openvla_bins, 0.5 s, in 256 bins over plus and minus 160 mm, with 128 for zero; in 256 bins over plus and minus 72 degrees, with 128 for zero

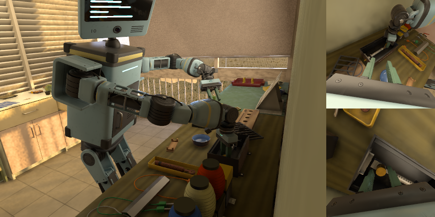R 290 217 993, 6 94 32, -24 -30 92, 37. L 286 -53 1172, 18 84 -51, -98 12 -14, 32. Base. Camera 609, -6 -95 -32

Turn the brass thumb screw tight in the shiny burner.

128 128 128 131 170 142 1 128 128 128 128 128 128 74 128 128 128
